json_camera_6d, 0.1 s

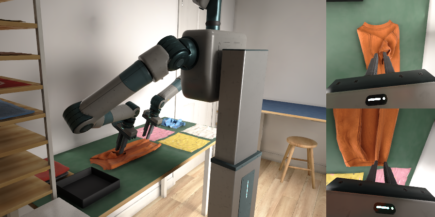R -111 179 1655, -30 84 44, -72 -51 47, 22. L -237 225 1379, -30 84 45, -72 -51 47, 19. Base. Camera 1396, 2 -97 -24
{"right": {"position": [-0.111, 0.179, 1.655], "rotation": [-0.622, 0.175, -0.763, -0.722, -0.506, 0.472], "gripper": 0.022}, "left": {"position": [-0.237, 0.225, 1.379], "rotation": [-0.626, 0.177, -0.759, -0.719, -0.508, 0.474], "gripper": 0.019}, "base": [0.000, 0.000, 0.000]}

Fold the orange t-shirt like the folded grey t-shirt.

{"right": {"position": [-0.107, 0.168, 1.648], "rotation": [-0.622, 0.169, -0.764, -0.753, -0.397, 0.525], "gripper": 0.016}, "left": {"position": [-0.239, 0.214, 1.378], "rotation": [-0.626, 0.177, -0.760, -0.753, -0.393, 0.528], "gripper": 0.014}, "base": [0.000, 0.000, 0.000]}
